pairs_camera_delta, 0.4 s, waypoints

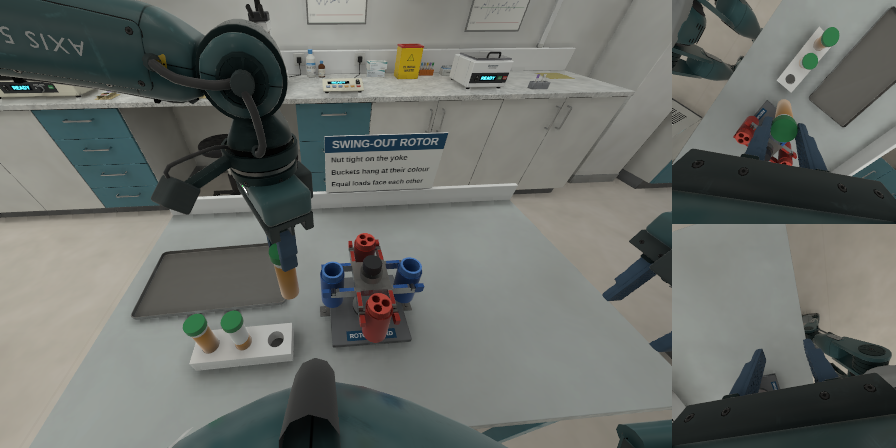R 369 111 306, 0 74 67, 8 67 -74, 53. L -72 35 338, 0 74 67, -54 -57 63, 33. Base. Camera 521, 0 -74 -67

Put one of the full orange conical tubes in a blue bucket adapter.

R: position x=+1 y=+0 z=+0 rotation rx=+0.0 ry=+0.0 rz=+0.1 | L: position x=+142 y=-47 z=+23 grip=-6
